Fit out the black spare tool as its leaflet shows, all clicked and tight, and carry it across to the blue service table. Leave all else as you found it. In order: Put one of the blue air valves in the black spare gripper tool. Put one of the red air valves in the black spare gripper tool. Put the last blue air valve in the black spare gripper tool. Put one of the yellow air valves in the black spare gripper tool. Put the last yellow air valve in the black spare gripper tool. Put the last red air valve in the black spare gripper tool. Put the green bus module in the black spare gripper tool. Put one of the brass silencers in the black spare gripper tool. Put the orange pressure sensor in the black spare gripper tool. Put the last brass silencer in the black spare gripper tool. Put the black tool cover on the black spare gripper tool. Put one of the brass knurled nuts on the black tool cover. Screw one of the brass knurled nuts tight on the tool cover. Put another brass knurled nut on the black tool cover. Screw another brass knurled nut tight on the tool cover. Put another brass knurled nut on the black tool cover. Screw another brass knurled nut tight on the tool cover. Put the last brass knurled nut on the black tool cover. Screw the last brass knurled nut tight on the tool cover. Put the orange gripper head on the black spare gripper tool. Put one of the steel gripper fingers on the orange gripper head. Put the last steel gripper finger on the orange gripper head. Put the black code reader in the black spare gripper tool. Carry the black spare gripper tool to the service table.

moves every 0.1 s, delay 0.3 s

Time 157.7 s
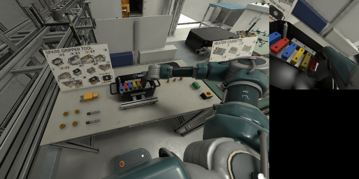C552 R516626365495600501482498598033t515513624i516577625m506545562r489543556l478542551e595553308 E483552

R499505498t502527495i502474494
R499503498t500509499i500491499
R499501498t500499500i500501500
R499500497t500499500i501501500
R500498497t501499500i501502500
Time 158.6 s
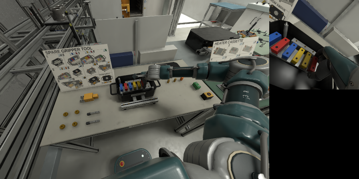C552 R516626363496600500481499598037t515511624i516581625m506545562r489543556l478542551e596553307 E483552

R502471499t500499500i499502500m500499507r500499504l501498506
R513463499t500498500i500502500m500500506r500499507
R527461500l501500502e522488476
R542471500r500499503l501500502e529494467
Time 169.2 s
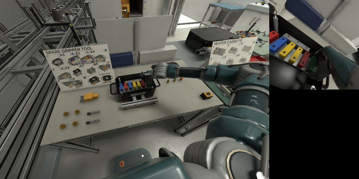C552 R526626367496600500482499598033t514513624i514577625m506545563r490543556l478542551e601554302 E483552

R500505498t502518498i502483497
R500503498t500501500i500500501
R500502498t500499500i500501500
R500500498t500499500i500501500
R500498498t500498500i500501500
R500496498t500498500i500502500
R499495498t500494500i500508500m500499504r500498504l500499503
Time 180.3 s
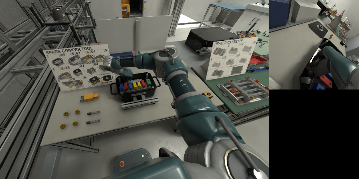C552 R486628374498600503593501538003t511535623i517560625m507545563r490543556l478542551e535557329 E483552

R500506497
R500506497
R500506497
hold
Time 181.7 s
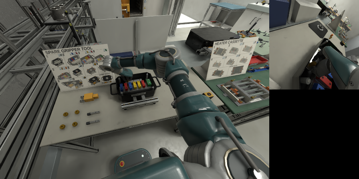C552 R486627373498600502593501538008t510531624i516562625m507545563r490543556l478542551e535557328 E483552

R502471499t502497501i499503501m500500506l500499503
R511462500t502496500i500505500m500501504l500500503e513478500
R524460502t501496500i500504500m500500502r500500502l500500502e521469499
R540470504m499501502r500500502e532470497
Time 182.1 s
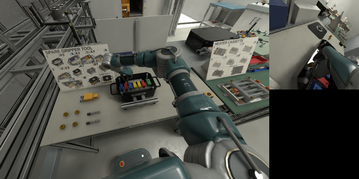C552 R486622373498600502593501538016t514525624i515568625m507543570r490540561l478540556e536555328 E483552

R550483504r500500502e541481495
R556494504r500500502l501500501e546493493
R556498505e545498491
R556500505e545499488
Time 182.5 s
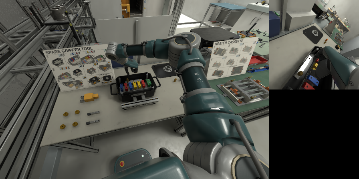C552 R498609374498600502593501538022t515521624i515572625m506543574r490540564l478540558e545544328 E483552

R555500504l500499501
R556499504500501499500
R556499504
R556500505e537501481
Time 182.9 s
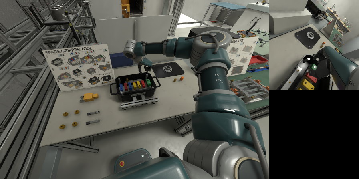C552 R521608377498600502593501538023t515521624i515573625m506544574r490540566l479540559e564541324 E483552

R556500505e536501479
R556499505e534507479
R556499505e532507478
R556500505500500500500
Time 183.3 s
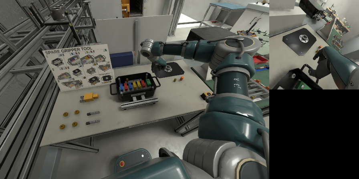C552 R544608379498600502593501537023t515521624i515573625m506544574r490540566l479539560e581542317 E483552

R556499505
R555499504
R555500504
R555503504
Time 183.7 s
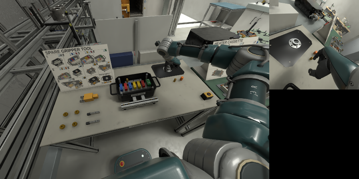C552 R567608382498600502593501537023t515521624i515573625m506544574r490540566l479539560e594544308 E483552

R553509504500500499500e512504487
R543522503
R530533502
R515535500
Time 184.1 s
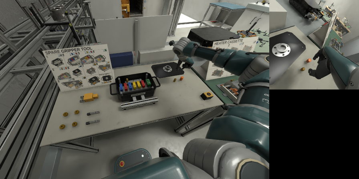C552 R590609384498600502593501537023t515521624i515573625m506544574r490540566l479539560e602547300 E483552

R504527499
R499515498
R499507498
hold
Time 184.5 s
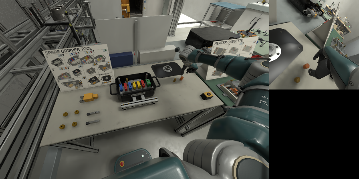C552 R601622386499600501593501537023t515521624i515573625m506544574r490540566l479539560e604550298 E483552

R499500499
hold
hold
R499510498
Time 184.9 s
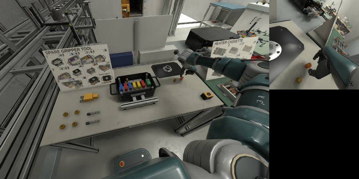C552 R601625386499600502593500537023t515521624i515573625m506544574r490540566l479539560e603551299 E483552

R499521499t500503500i499498500
R500524499t500505500i499496500
R499518500t500505500i500496500
R499511498t500504500i500495500
R499505498t500504500i500495500
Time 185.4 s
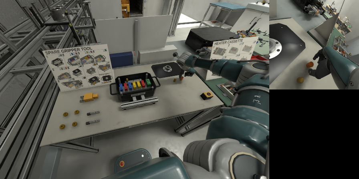C552 R601631386499600502593500537021t515522624i515572625m506544574r490540566l479539560e602553300 E483552

Rt500504500i500495500
Rt500504500i500495500
R499500499t500504500i500495500
Rt500504500i500495500
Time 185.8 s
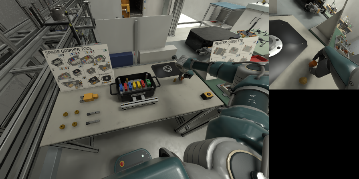C552 R601635386499600502593500537013t515528624i515567625m506544574r490540566l479539560e601555301 E483552

Rt501504499i501495499
Rt501510497i502489496m500500498r500500498l500501498
Rt502517494i503482493m500500497r500500497l501500497
Rt502518494r500500497l501501497
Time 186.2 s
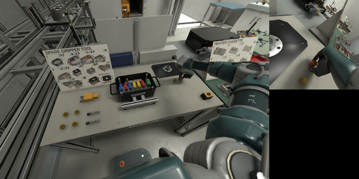C552 R601635386499600502593500537009t515530625i515564626m506544574r490540566l479539560e601555301 E483552

R499497498t502519494i503483494m500500497r500500497l501501497
R499484498m500500497r500500497
R500468499m500500497r500500497l500500498
R499454499m500500497r500500497l500500498e505486494
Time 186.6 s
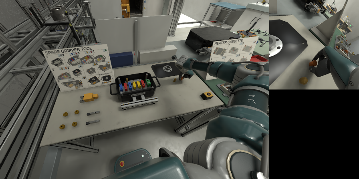C552 R601635386499600502593500537007t515531624i516562625m506544571r490540563l479540557e601555301 E483552

R495448499e504485495
R484450498m500500497r500501497l500501498e501486498
R471459496e496488504
R456474495m500500497l500501498
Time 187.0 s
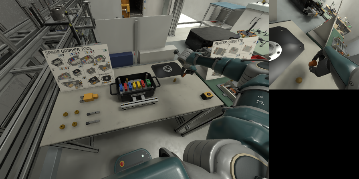C552 R600622386499600502593500537007t515531624i517562625m506544567r490540559l479540554e603552299 E483552

R448488495r499501499
R445497494
R445499494
R444499493t503519494m500501499r500502499e477496521
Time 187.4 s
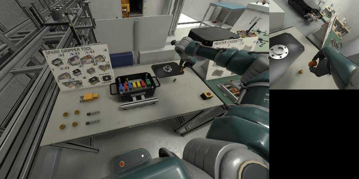C552 R587608385499600502593500537007t515531624i517562625m506544564r490541557l478541552e602546299 E483552

R444499493e475495521
R444498493e473495521
R444499493500500501500e470495521
R444499494
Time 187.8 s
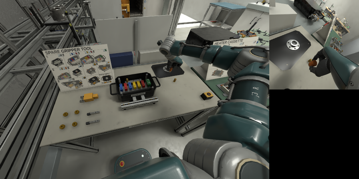C552 R565608382499600502593500537007t515531624i517562625m506545563r490543556l478541551e595545307 E483552

R445499494
R445499493
R445499493e462499518
R444499493e459500517
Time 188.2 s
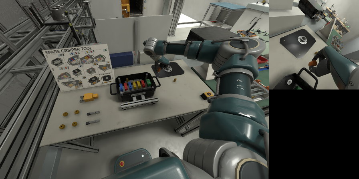C552 R543607380498600502593501537008t516531624i517562625m506545563r490543556l478541551e583542315 E483552

R444499494e457500515
R445502494e456503513
R447505494501499500500
R456518494
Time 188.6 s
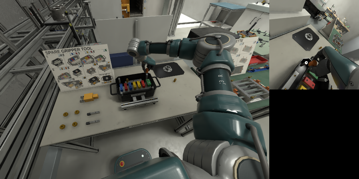C552 R520607378498600502593501537008t516531624i517562625m506545563r490543556l478541551e568542323 E483552

R468530495
R484532497
R495526498
R500515498
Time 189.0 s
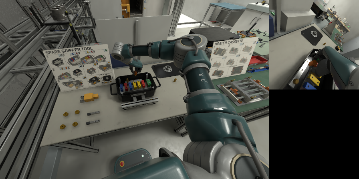C552 R501612376499600502593500538008t516531624i517562625m506545563r490543556l478541551e551545327 E483552

R500507499
R499501499
hold
hold
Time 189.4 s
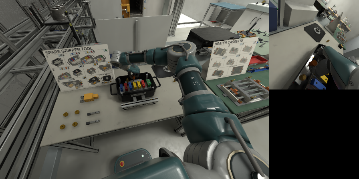C552 R499622376498600502593501538008t516531624i517562625m506545563r490543556l478541551e546552328 E483552

hold
R499502498
R499505497
R499507497e497501500
R499507498501500500500
R499506499
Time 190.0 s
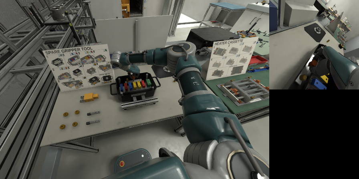C552 R498622376498600502593501538008t516531624i517562625m506545563r490543556l478541551e546552328 E483552

R500507499
R500504499
Rt504519494
hold
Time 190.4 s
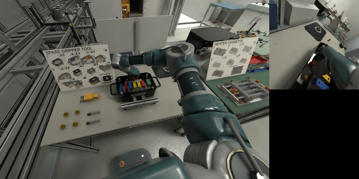C552 R498626376498600503593500538008t516531624i517562625m506545563r490543556l478541551e546553328 E483552

hold
R499504498t504527489i503475489
R499506498t504531487i504471487
R499509499t505531486i503470486
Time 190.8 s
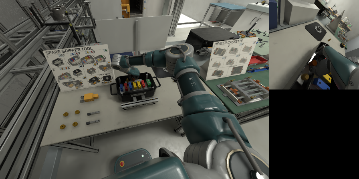C552 R498627376498600503593501538007t516531624i517562625m506545563r490543556l478541551e545554328 E483552

R499512500i500469485
R500514498i504470486
R500515498t505530487
R500515498
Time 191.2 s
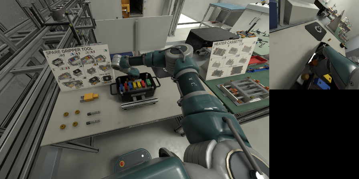C552 R498627376498600504593500538006t514532624i517562625m506545563r490543556l478541551e545554329 E483552

hold
R500510497
R500506497
R500505498
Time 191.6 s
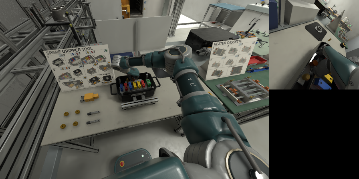C552 R498628377498600504593500538006t513532623i515562625m506545563r490543556l478541551e545555330 E483552

hold
R500506497
hold
Rt504523492i505476491
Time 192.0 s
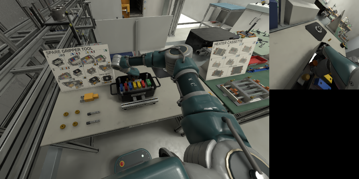C552 R498627377498600504593500538006t513532623i515562625m506545563r490543556l478541551e545555329 E483552

R500504497t501508498i501492498
R500503499t499499500i496501500
R501500499t499497500i490504500
R502499496t501497500i496503499
R500496496t501498500i499502500
R499495498t500495500i498506500m500499502r500499501l500499501
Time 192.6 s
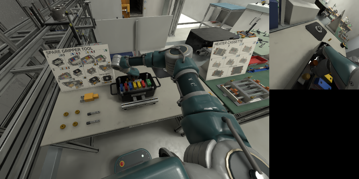C552 R498627376498600504593501538006t512532623i520562626m506545563r490543556l478541551e545554328 E483552

R499494499t501494500m500499505r500499502l501498503
R499491499t501496501m500500506r500498506l500498505
R499483499m500500506r500499504
R501473499t501499501i500501500m500501504r500499507l500500502e504484499
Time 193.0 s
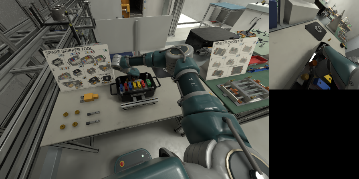C552 R498627376498600503593501538013t513528624i516566625m506545563r490543556l478541551e546554328 E483552

R511464500m500500502l501500502
R524461501m500500502r500499503
R539470502m500500502r500500501l500500502
R549484502499501500500m500500502r500500501l500500502
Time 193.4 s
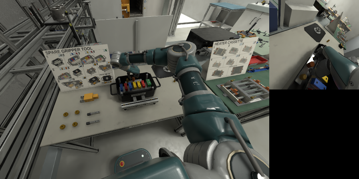C552 R498620376498600503593501538019t514523624i515571625m506544570r490541562l478539556e547550328 E483552

R554495503m500500502e542494488
R554498503
R554499503500500499500
R554500502m500499501
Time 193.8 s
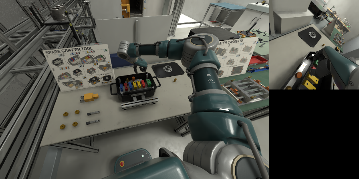C552 R513608377498600503593501538020t515523625i515571625m506544572r490540566l478539558e560544325 E483552

R554500503
R554500503e536501479
R554500503e532499479
R554499502
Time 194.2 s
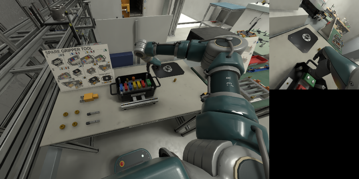C552 R535608378498600503593501537020t515523625i515571625m506544574r490540566l479539559e577543319 E483552

R555499502
R555500503500501500500
R553505503
R550512502
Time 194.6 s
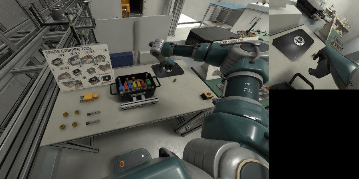C552 R557608380498600503593501537020t515523625i515571625m506543574r490540566l479539559e591543310 E483552

R539525501e510508491
R526535500500500499500
R512534499
R504527498
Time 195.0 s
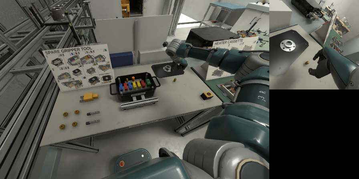C552 R579611382498600502593501537020t515523625i515571625m506543574r490540566l479539559e600547302 E483552

R499514499
R499506499
R499501499
hold
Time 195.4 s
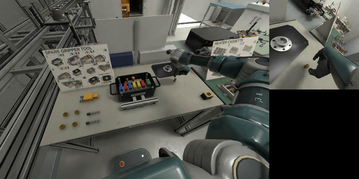C552 R586624382499600502593501537020t515523625i515571625m506543574r490540566l479539559e601550301 E483552

hold
hold
R498510499
R498520499t500504500i500497500
R499523499500499500500t500506500i500495500
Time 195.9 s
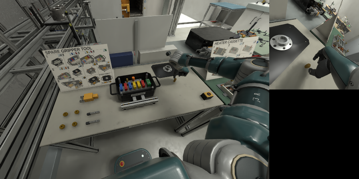C552 R586626382499600502593500536020t515523625i515571625m506543574r490540566l479539559e601551302 E483552

R499517499t500506500i500495500
R500510498t500506500i500495500
R499504498t500505500i500495500
R499501498t500505500i500495500
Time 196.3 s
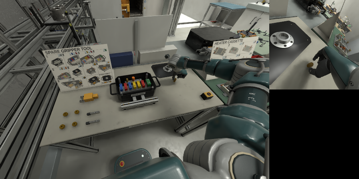C552 R586632383499600502593500537015t515526625i515569625m506543574r490540566l479539559e599553303 E483552

R499500499t500506500i500494500
Rt500501500i500498500
Rt500508497i501492497m500500499r500500499
Rt501515495i502486495m500500497r500500497l500500498
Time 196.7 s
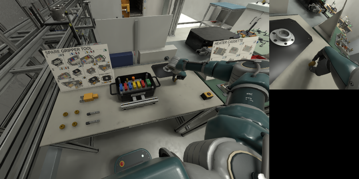C552 R586635382499600502593500537006t515532625i515563626m506543574r490540566l479539559e599554304 E483552

R499500499t502520493i503482493l501500497
Rm500500497r500500497
Ri503482493m500500497r500500497l501501498
R499497499m500500497r500500497l501501498
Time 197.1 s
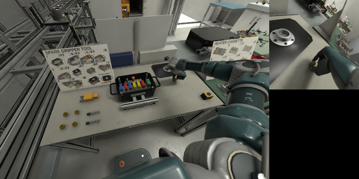C552 R586635383499600502593500537004t515533625i515561625m506543573r490540565l478539559e599554304 E483552

R499485499m500500497r500500497l500500498
R499470499i503482494m500500497r500500497l500500498e504489495
R499456498e507485492
R497450498m500500497r500501497l500501498e505485494
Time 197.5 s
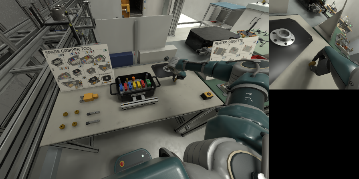C552 R586635383499600502593500537003t515534624i515561625m506543569r490540561l479540555e599554304 E483552

R487451499
R474458499
R460473497t503519493m500501498r499501499l500501499
R451486496
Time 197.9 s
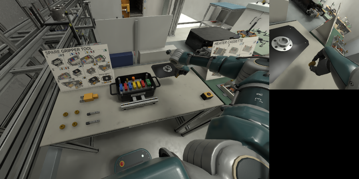C552 R585620382499600502593500537003t515534624i515561625m507544566r490540558l479540553e601549301 E483552

R447496496e476495522
R446498496i503482493r500502499e474495522
R446499496e471494522
R446499496e470497521
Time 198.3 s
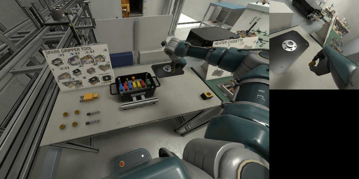C552 R572608382499600502593500537004t515534624i515561626m507544563r490542556l478541551e597545305 E483552

R446498496e467497521
R446499496e467499519
R446499496e463499519
R446499496e461501518
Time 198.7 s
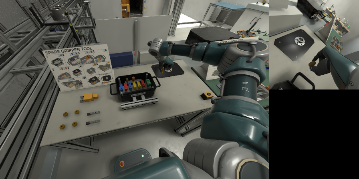C552 R550608381499600502593500537004t515534624i515561625m507545563r490543556l478542551e586543314 E483552

R446501496500499501500e461503516
R449507495e461505514
R459520496
R471530497501500500500
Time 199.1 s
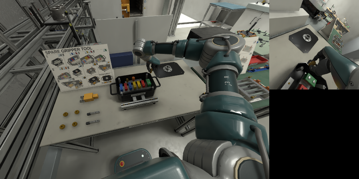C552 R528607379499600502593500537004t515534624i515561625m507545563r490543556l478542551e571542321 E483552

R485532498
R495524498
R500514498
R500506498
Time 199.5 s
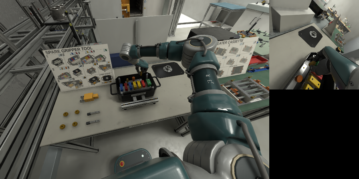C552 R511615378498600502593501538004t515534624i515561625m507545563r490543556l478542551e558546326 E483552

hold
R499500499
hold
hold
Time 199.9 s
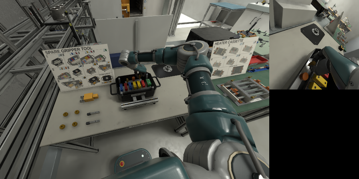C552 R510622378498600502593501538004t515534624i515561625m507545563r490543556l478542551e556550327 E483552

hold
R500502499
R501505499501500499500
R501507499
R499507498
R499507498
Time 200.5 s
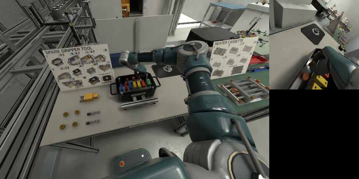C552 R510622378498600502593501538004t515534624i515561625m507545563r490543556l478542551e556551327 E483552

R499506498
R499504499
hold
hold
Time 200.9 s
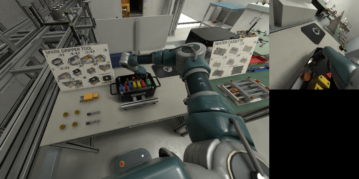C552 R510626378499600503593500538004t515534624i515561625m507545563r490543556l478542551e555552327 E483552

R500504499t503527489i505474488
R500506499t504531486i506470485
R500509498e497502501
R499512498
